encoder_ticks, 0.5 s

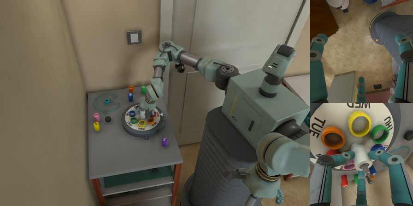R joints 84 72 -100 128 97 -114 149, 393 -430 902, 15 -37 -92, 57 -72 39, 31, tips 0 -24 145, 20 12 145, -20 12 145. L joints -14 130 41 115 -82 110 -80, 337 301 1220, 0 0 -100, 0 -100 0, 142, tips 0 82 147, 71 -41 147, -71 -41 147. Torso joints 373. Base. Camera 725 472 1930, -29 -64 -71, -91 41 0
3005,2865,915,3500,3153,754,3744,31,0,-24,145,20,12,145,-20,12,145,1887,3525,2519,3361,1117,3304,1135,142,0,82,147,71,-41,147,-71,-41,147,373,0,0,2048

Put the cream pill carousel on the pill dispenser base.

3004,2865,914,3501,3151,755,3745,43,0,-30,146,25,15,146,-25,15,146,1887,3526,2519,3360,1117,3304,1135,142,0,82,147,71,-41,147,-71,-41,147,373,0,0,2048
